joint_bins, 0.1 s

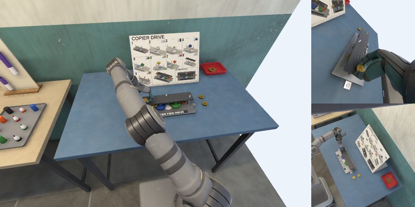R joints -44 51 -40 53 -3 102 117, 517 120 76, 0 0 -100, -27 -96 0, 20, tips 15 23 104, 20 55 105, 5 56 105. Torso joints 441. Base. Head -9 47. Camera 19 147 573, 68 -11 -73, -16 -99 0

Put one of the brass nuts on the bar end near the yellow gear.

120 117 128 147 119 109 115 68 128 127 128 128 128 128 128 129 128 128 128 128 128 128 128
